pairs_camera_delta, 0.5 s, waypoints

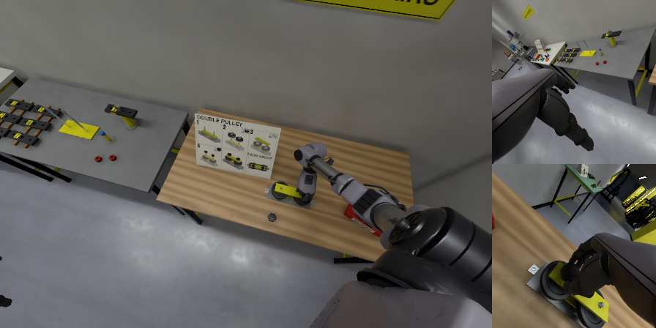R 281 131 954, 0 44 90, -14 89 -44, 36, tips 14 22 125, 23 73 126, 5 72 126, -11 40 66, -27 38 59. L -606 287 495, 0 44 90, 69 65 -32, 96, tips 15 12 123, 26 -105 124, 5 -106 125, -16 -106 122, -40 -102 103. Base. Camera 1883, 0 -44 -90

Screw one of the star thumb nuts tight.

R: position x=+3 y=+1 z=+0 rotation rx=+0.0 ry=+23.2 rz=+47.5 grip=-20 thumb thumb_x=+5 thumb_y=+42 thumb_z=-19 index index_x=-2 index_y=-26 index_z=-8 middle middle_x=+0 middle_y=-24 middle_z=-10 ring ring_x=+0 ring_y=+0 ring_z=-5 little little_x=+0 little_y=+0 little_z=-3 | L: position x=+0 y=+0 z=+0 | base forward=+0 left=+0 turn_left=+0.0
